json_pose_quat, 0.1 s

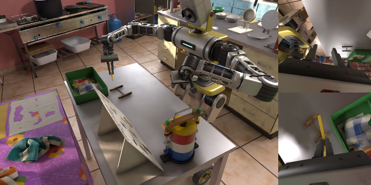R 454 -318 121, 13 32 -94, 93 -36 0, 9. L 304 157 210, -25 -53 -81, 90 -43 0, 48. Base. Camera 920 800 757, -43 -71 -56, -84 53 -4
{"right": {"position": [0.454, -0.318, 0.121], "rotation": [0.099, -0.813, -0.555, -0.144], "gripper": 0.009}, "left": {"position": [0.304, 0.157, 0.210], "rotation": [0.165, 0.806, 0.507, -0.259], "gripper": 0.048}, "base": [0.000, 0.000, 0.000]}

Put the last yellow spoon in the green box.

{"right": {"position": [0.471, -0.342, 0.124], "rotation": [0.087, -0.854, -0.489, -0.152], "gripper": 0.006}, "left": {"position": [0.304, 0.157, 0.211]}}
